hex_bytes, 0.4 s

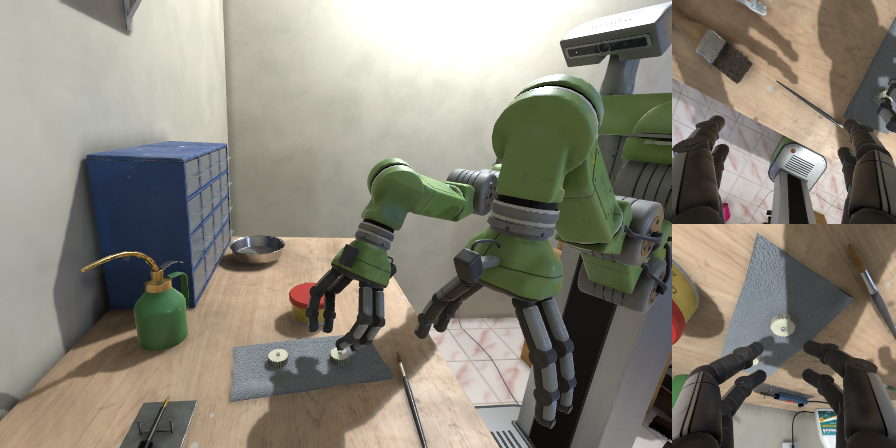R 16 316 458, -34 88 -34, 71 0 -70, 43, tips 18 -30 147, 18 29 147, -18 29 147, -18 -29 147. L 179 245 317, -7 100 -5, -56 0 83, 126, tips 18 74 147, 18 -74 147, -18 -74 147, -18 74 147. Camera 376, 2 29 96, 100 -5 0

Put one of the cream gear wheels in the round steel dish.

8147FD81D800800800A758008008008008008008008008008008008007FF7FD829800800800000800800800800800800800800800800800800
